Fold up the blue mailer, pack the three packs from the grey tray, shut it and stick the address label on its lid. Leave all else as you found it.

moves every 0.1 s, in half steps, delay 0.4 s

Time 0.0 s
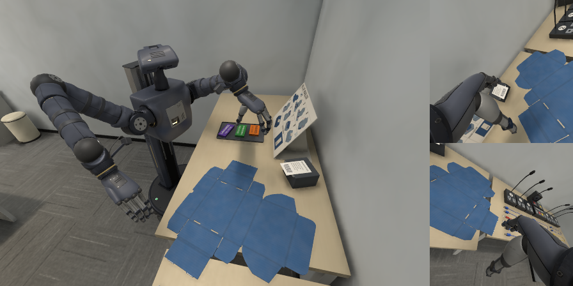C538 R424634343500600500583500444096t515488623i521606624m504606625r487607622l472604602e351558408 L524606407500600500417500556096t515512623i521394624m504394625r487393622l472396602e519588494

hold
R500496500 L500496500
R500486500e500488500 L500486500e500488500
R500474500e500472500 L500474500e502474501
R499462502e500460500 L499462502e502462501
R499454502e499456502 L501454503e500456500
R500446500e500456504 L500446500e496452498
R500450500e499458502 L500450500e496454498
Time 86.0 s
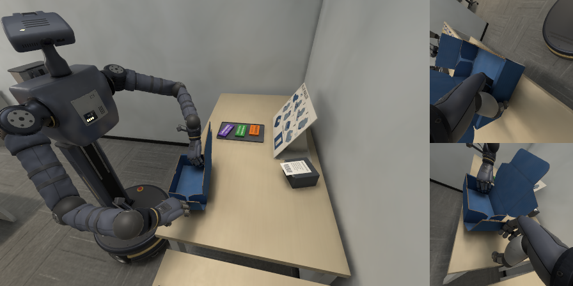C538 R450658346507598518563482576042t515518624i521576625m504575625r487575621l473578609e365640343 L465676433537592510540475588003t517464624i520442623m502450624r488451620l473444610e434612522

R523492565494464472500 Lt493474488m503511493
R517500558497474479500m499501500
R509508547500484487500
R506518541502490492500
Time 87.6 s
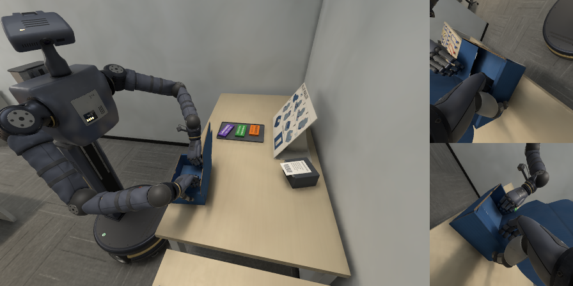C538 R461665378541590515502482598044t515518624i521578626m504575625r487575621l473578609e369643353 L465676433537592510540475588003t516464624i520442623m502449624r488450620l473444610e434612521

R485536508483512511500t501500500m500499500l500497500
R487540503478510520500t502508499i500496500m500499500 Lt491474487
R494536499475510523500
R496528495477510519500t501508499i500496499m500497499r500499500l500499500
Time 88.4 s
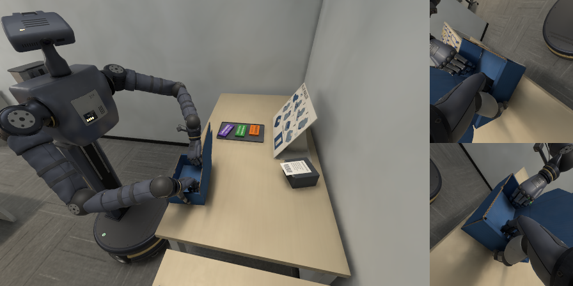C538 R458675378528596494514503599035t515524624i520576626m504573625r487570621l473572609e368644354 L465676433537593510540475588003t515464624i520442623m502449624r488450620l473444610e434612521

R499504493t501508498i500495499m501493498r500497500l500498500
R499504493503498499500t501510497i500494499m501492498r501498500l500498500
R498504490507498499500t501511497i500493499m501491498l500498500
R497504492509498500500t501511497r500498499
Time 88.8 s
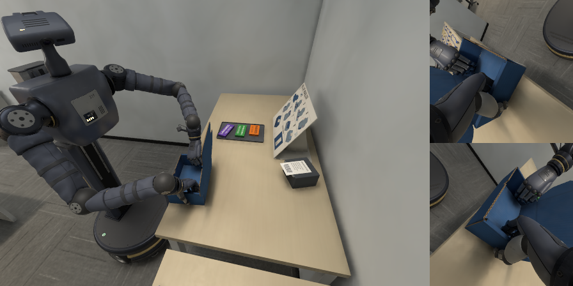C538 R457676377523596487516510598028t515528624i520572625m504570625r487569621l472570609e369643354 L465676433537593510540475588003t515464623i520442623m502449624r488450620l473444610e434612521

R497502492509498500500t501511497i500493499
R498502490507498499500t501512497m500491498r500497499
R500504491507498499500t501514496i500491498m500490497
R500502491509498500500t501514496i500490497m500489497l500499500
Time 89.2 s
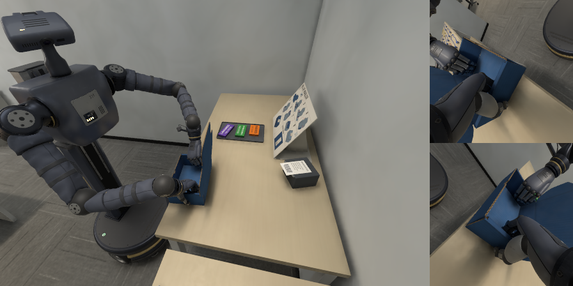C538 R457676377524597491515506599025t515530623i521571625m504569625r488568622l472568609e369643354 L465676433537593510540475588003t515463623i520442623m502448624r488450620l473444610e434612521

R500502491512498499500t501515496i500489497
R500502491513498497500
R499502493513498493500t501516495i500489497m501488496r500497499l500499500
R500500496513498488500t501516495i500488497m501488496r500496499
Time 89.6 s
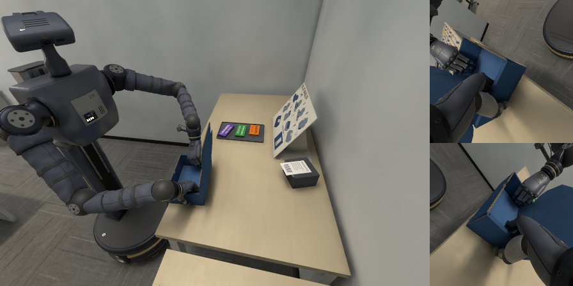C538 R457677376524597497513500599023t515532623i521570625m504569625r487568621l472567609e369643353 L465676433537593510540475588003t515463623i520442623m502448624r488450620l473444610e434612521

R501498498509496482500
R501498498506496474500t501516494i499489497m500489496r500496499l500498500
R501496498504498471500t501518493i499490497m500489496
R503496499502498470500t501519493i499490497r501497499l500497500
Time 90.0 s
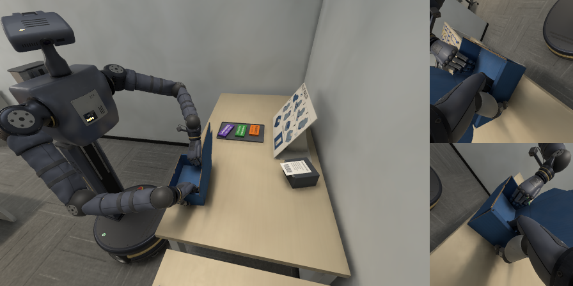C538 R457677375528596506511491599016t515536622i521567624m504566625r487566621l472566609e368643353 L465676433537593510540475588003t515463623i520442623m502448624r488450620l473444610e434612521

R504498502498500468500i500490497m500490496r501497500
R503500504496502473500t501519492i500491497m500490496r500497499l501497500
R501500503497500483500t501521491i500491497m500490496r500499500l501497499
Ri499490497r500499500l501497499
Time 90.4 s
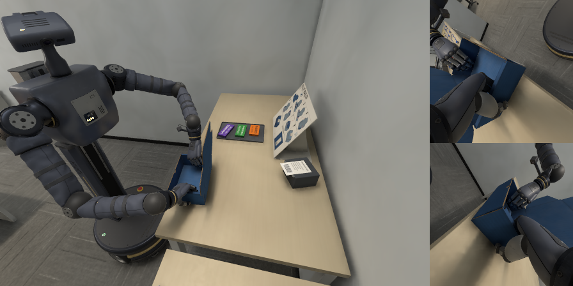C538 R457676375545589510506486599008t515539621i521561623m504561624r487563620l472564609e362647353 L465676433537592510540475588003t515464623i520442623m502449624r488450620l473444610e434612522

Rt501522491m501490496
R503504504499502497500t500522490m501489495r500498500
R503502504i500490496
Rm500489495r500497499
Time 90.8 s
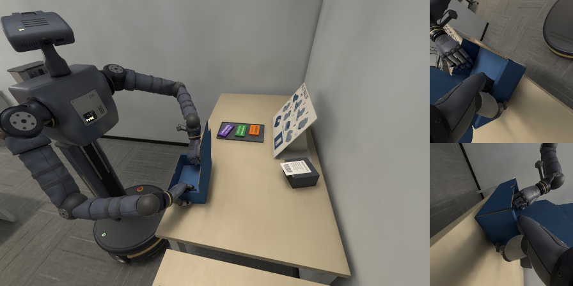C538 R458676375557581508504487599004t516540622i521559623m504559624r488562620l472562609e356650354 L465675433537592510539475588003t515464623i520443623m502449623r488450620l473444610e434611522

hold
R503508504498502495500
R503516504496502495500
R503520504
R503522504
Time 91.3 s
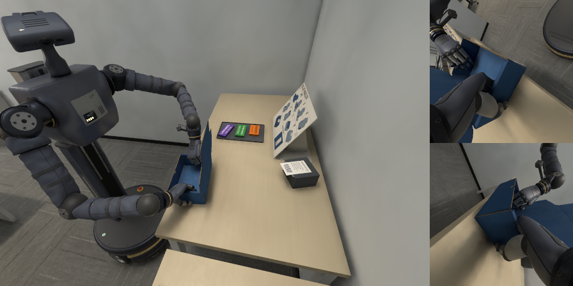C538 R458676375557582508505487599004t516540622i521559623m504559625r488561621l472562609e356650354 L465676433537592510539475588003t515464623i520443623m502449624r488450620l473444610e434612522

R504524502
R502526501t503525487m500492496r500498500
R502526501499502493500
hold
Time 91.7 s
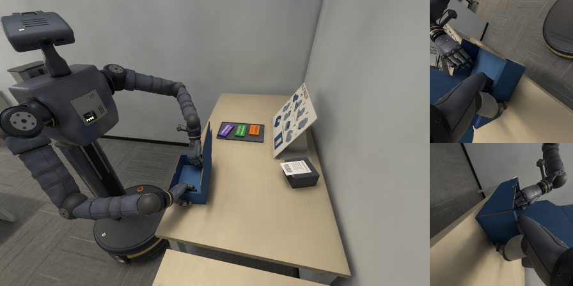C538 R458676375556582507505488599004t516540622i521559623m504559625r488561621l473562609e356650354 L465676433537592510539475588003t515464623i520442623m502449624r488450620l473444610e434612522

hold
Lt491473487m503511494
Rt501513495i500495498m500495498r500498500l500499500
R503528504t500500501i500499500m500499500r500499500l500499500 Lm501510495
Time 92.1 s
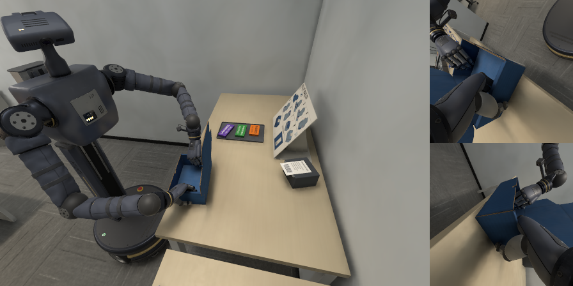C538 R458677375556583507506488599004t516541622i521559623m504560625r488561621l473563609e357650354 L465676434537592510539475588003t515464623i520442623m502449624r488450620l473444610e434612522

Rt500498500i500501500m500501500r500502500l500501500 Lt491472486m498507497
R502528501i500502500m500502500l500502500
R500530500 Lm501509495
Ri500501500
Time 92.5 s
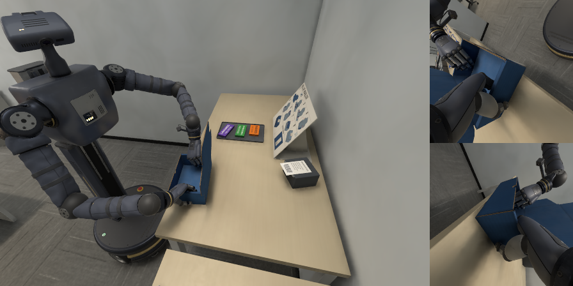C538 R458677375556583507506488599004t516540622i521559623m504560625r488562622l473563609e357650354 L465676433537592510539475588004t516465624i520443623m507447625r488450620l473444610e434612522

Ri500498500
Ri500496500r500499500 Lm499509496
Rt500502500
Rt500503499
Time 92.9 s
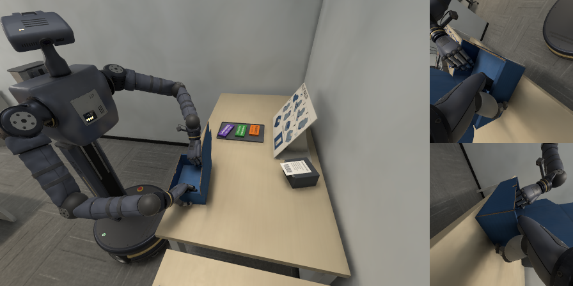C538 R458677375557582507506487599009t516537622i521561623m504562625r488563621l473565609e356650355 L465676433537592510539475588004t515464624i520443623m505447625r488450620l473444610e434612522

R500522500 Lm500510495
R500504500i499498499
R500496500t500503499i499497499
R499496502 Lm502511494
Rt499504499i500497499
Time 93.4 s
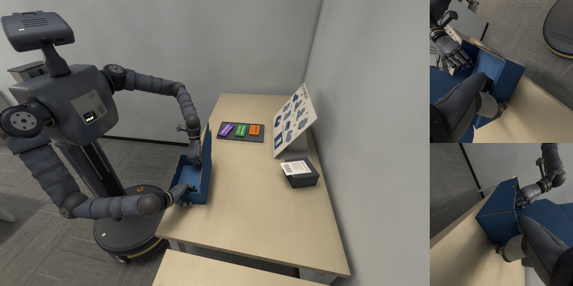C538 R458677375557582507506487599008t516537622i521559624m504562625r488563621l473565609e356650355 L465676434537592510539475588004t514464624i520443623m504448625r488450620l473444610e434612522

Rt499505498i500497499
R502500501 Lt493472487i501511496m500510495
Rt498495502i500505502m500495500r500496500l500495500
Rt498494502
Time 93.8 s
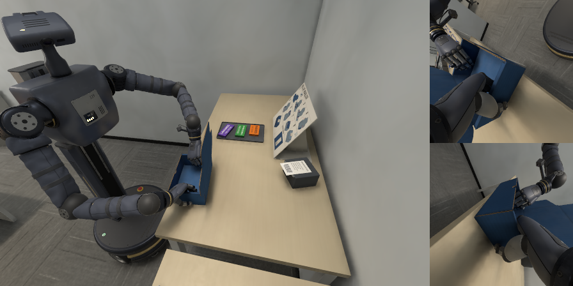C538 R458676375557582506506488599008t517537622i521558624m504562625r488562621l473565609e356650354 L465676433537593510539475588004t514464624i519443623m503448625r488450620l473444610e434612522

Rm500495500r500495500l500494500 Lm502511494
Rm500495499r500495500l500494500
Rt500499500i500501500m500494500r500495500l500494500
Rt501507498i500496499m500498499l500498500 Lt494472487m500510495
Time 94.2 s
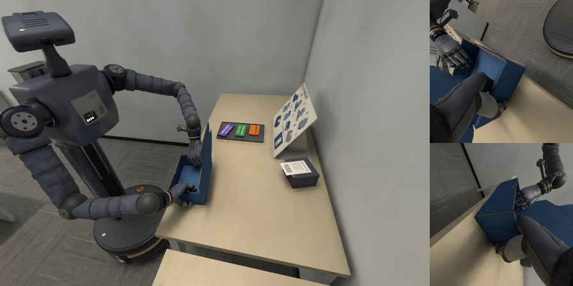C538 R458676375558581506506488599009t516536623i521558624m504561625r488562621l473564609e355650354 L465676433537592510539475588004t514464624i520442623m503448625r488450620l473444610e434612522

Rt502520494i500489497m501496498r500497499l500499499
Rt503530488i499484494m501494496r501496498
R499500488500504500500t504530486i499486494m501492495r501494498l501497499 L505502489502506501500
R497500476500510500500t504529486i499488495m500489494r501494497e490506502 L515500471502512501500
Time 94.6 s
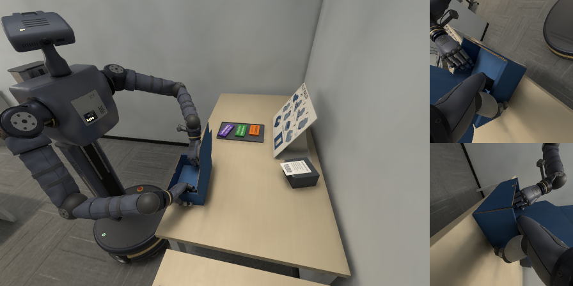C538 R458676375558581506506488599013t515531624i521563626m504555626r487556622l472557610e355650355 L465676433537592510540475588004t515464624i521442624m506447625r488450620l473444610e434612521

R496500464500514500500t503529487m500489495 L521500459503514499500
R497500462503516499500r501494497 L525502455501516498500
R497500462503516499500m501490495 L524502454500516500500
R496500464500516500500 L523500455502516501500
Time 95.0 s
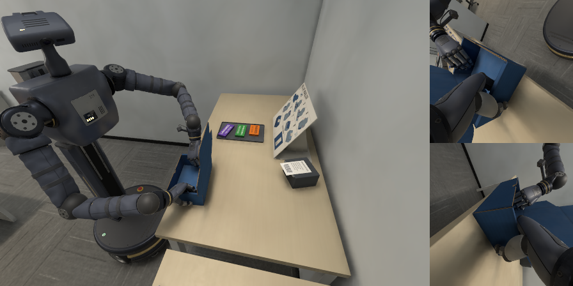C538 R458676375558581505506489599004t515536623i520555623m504555625r488555622l472557609e355650354 L466676432537593509541475588004t515464624i521442624m506447625r488450620l473444610e434612520

R497500462500516500500 L523500455502516501500
R497500462503516499500 L523500455501516498500t495472486i500511496m499510494
R497500471503512499500 L517500466501512498500
R498500486 L508500484
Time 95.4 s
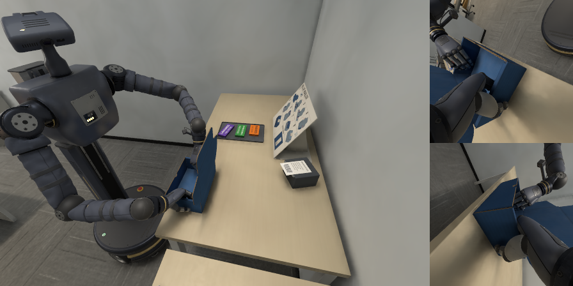C538 R457676366559581499517489598004t515536623i519555623m503554625r488555621l472556609e352651353 L471676423538593505550475583004t515464624i521442624m506447625r488450620l473444610e438613510

hold
hold
R500500500501502498500 Lt496473487m501511494 B501500501
B508500510
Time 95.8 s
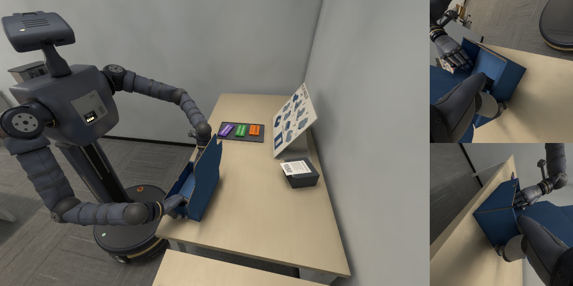C538 R456676359558581493527489596004t515536623i519555623m503554625r488555621l472556609e349651352 L476676413538593501558475577004t515464624i521442624m504447625r488450620l473444610e439613499

B522500525
R508500502 L504506505 B537501542
B549502555
L508508506 B555503562
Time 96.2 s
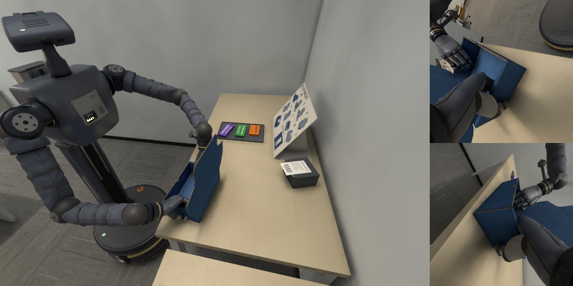C538 R456676358558581492527489596004t515536623i519555623m503554625r488555621l472556609e349652352 L476676413538593501559475577004t515464623i521442624m504447625r488450620l473444610e440613498

R501500503 B556503562
B551503557
B542502548
Rr500495498l500497499 L497500501 B530501534
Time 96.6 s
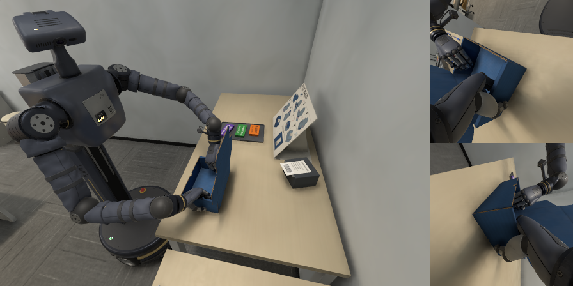C538 R479676370559581499516489598004t515536623i519555623m503555625r488555621l472556609e374652351 L492676426538592506549475583004t515464624i521442624m506447625r488450620l473444610e447613507

R497500496 B515501516
R496500494 L496500495
hold
hold
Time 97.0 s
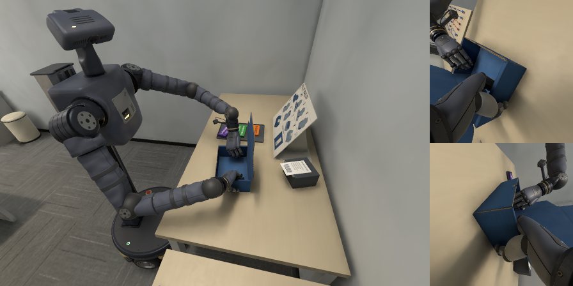C538 R512676392558581509499489599004t515536623i519555623m503555625r488555621l472556609e411652355 L515676450536593512534475591004t515464624i521442624m506447625r488450620l473444610e455613521

hold
hold
hold
R498498499500500500500t502526490i500490496m501491496 L498498499500500500500t498477490i499510496m499510495 B500500500
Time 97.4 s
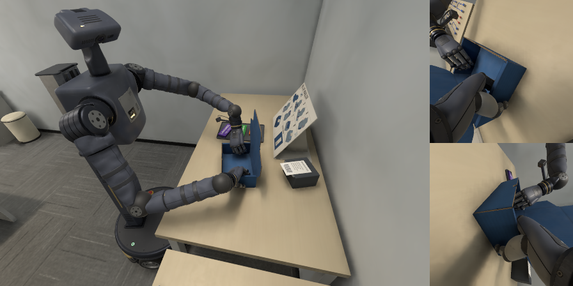C538 R517676396558581511496489599004t515536623i519555623m503555625r487555621l472556609e417652356 L518676454536593513531475592004t515464624i521442624m506447625r488450620l473444610e457613523

Rt501512496i501495498m501496498r500498499l500498500 Lt498489496i500505498m499504498
R499496502t500499500i500501500m500501500r500501500l500501500 L497498501t500501500i500499500m501500500
R497494501t500498500i500502500m500502500r500502500l500502500 L497494501t500502500i501498500m501498500r500498500l500498500
R494488499t500498500i499503500m500503500r500503500l500502500 L496486500t499503500i500497500m501497500r500496500l500496500
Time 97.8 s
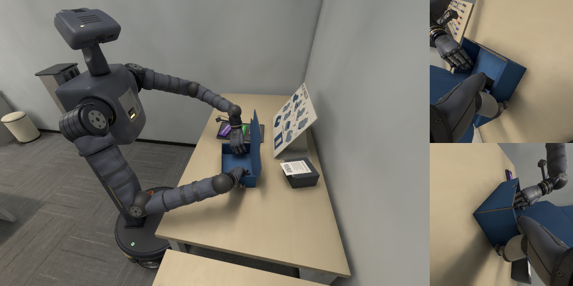C538 R517676396558581511496489599004t515536623i519555623m503555625r487555622l472556609e417652356 L518676454536593513531475592004t515464624i521442624m506447625r488450620l473444610e457613523

R490478497t500497500i500503500m500503500r500504500l499504500 L492476503t499503500i500496500m501496500r500495500l500495500
R479456496t500491500i500510501m500512500r500508500l500511500 L482456504t499510500i500489501m500487500r500486501l500486500
R469434495t500485500i501517501m500515499r501513500l500516500 L470434505t500517500i500479501m500482500r500476502l500484500
R463418493t500488500i501515501l500511500 L461418510t500523500i500475501m499479500r500472502l500478500
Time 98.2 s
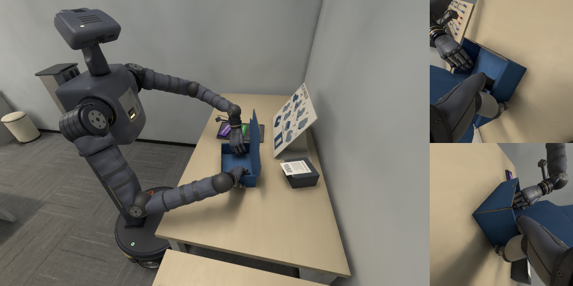C538 R516675396557581511496490599008t515534624i520556624m503556626r487557622l472558610e417651355 L518676454535593513531475592008t516466624i521440624m505446625r488450620l473444610e457613523

R462416487504504502500i501508500m501508500r500510500l501509499 L464416522499494502500t500518500i500483500m499484500l500481499
R471432474514522507500i501502500e482504491 L484440557491466504500i500494500m499487500r500488500
R482452461527540514500e470514507 L506468590484438505500i500501500
R488462458534548517500e467516512 L516484609480424508500m499496500l500498500
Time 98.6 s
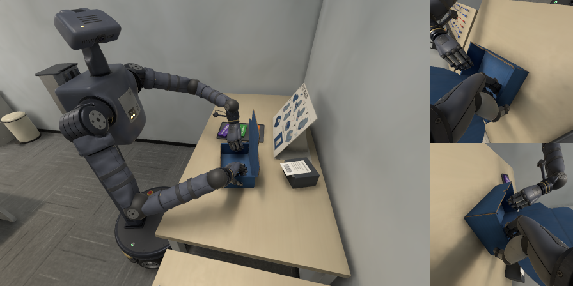C538 R512666395558581511496490599027t515525624i520567625m503567625r487565622l472568610e415651352 L514666454536592513531475592030t515475624i521428625m506433625r488435621l473430610e456609528

R488462458534550517500e469516516 L521486609480420508500
R489462456534550517500e474516520 L535492599480420508500
R488462453534550517500e477514522 L553500585480422508500
R490462454532550516500e483512525 L576514570482422509500
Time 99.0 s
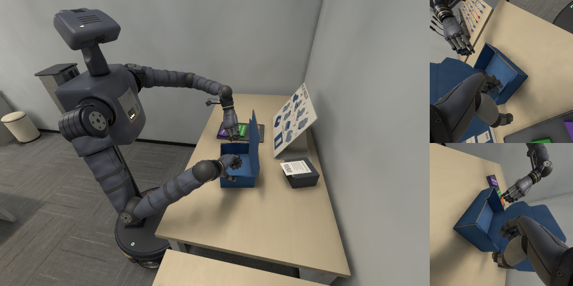C538 R506651389555583511513479597042t514518624i521575625m504575625r487575622l473577609e411652350 L510653466530594515508481598065t515493624i521412625m505415625r488414622l473412609e449604542

R489462456532550516500e489512526 L593522559482422509500
R489462456534552517500e497510528 L599526553481422506500
R488466458532548516500e502508526 L597530552481424506500
R493478474520528510500 L582552542485436503500
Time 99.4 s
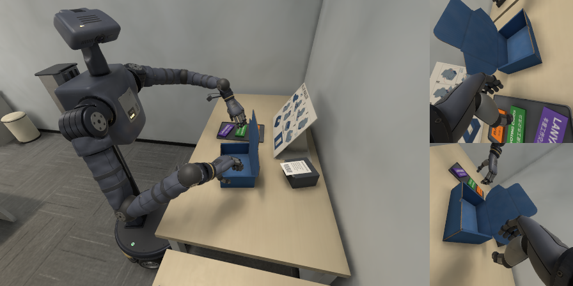C538 R503643379549586513550460576042t514518624i521575625m504575625r487575622l473577609e405655354 L517651488515598514451495587065t515494624i521413625m504414625r488413622l473411609e439603553

R497492492505510503500 L561572531489452503500
L533554515495474502500
L510520503
hold
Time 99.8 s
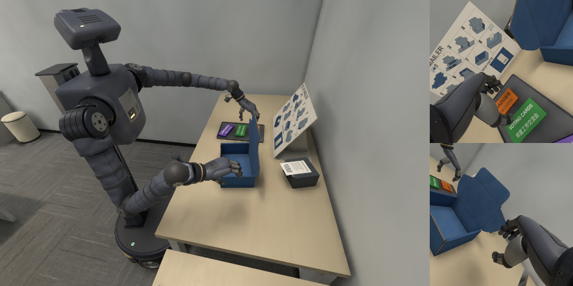C538 R500634370544588518578453540042t514518624i521575625m504575625r487575622l473577609e404657360 L538657500502600504411500545065t515493624i521413625m504413625r488413622l473411609e445606546

hold
hold
hold
L504524500i500499500m500499500r500499500
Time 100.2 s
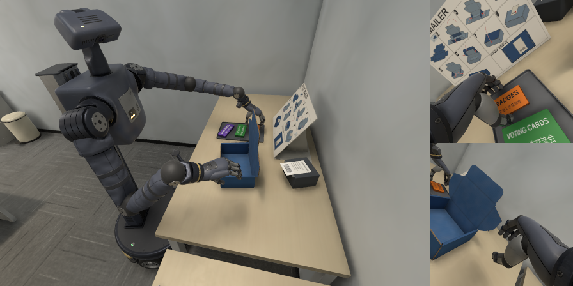C538 R500634369543588518581453535042t514518624i521575625m504575625r487575622l473577609e405657360 L546667505500600499403500524065t515493624i521413625m504413625r488413622l473411609e448610540

R500500500 L507544499e509510482
L505546498
L503534499
L498522499
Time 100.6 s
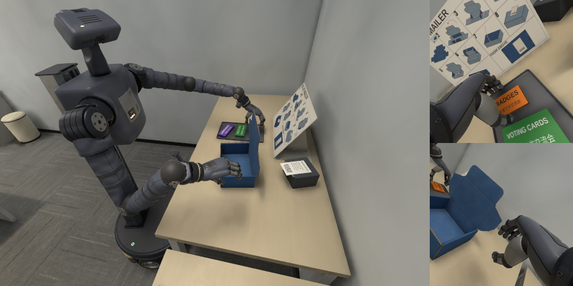C538 R499634369544588518581453536042t514518624i521575625m504575625r487575622l473577609e404657360 L546667504500600499403500524065t515493624i521413625m504413625r488413622l473411609e448610540

L499510502
hold
hold
L500500500
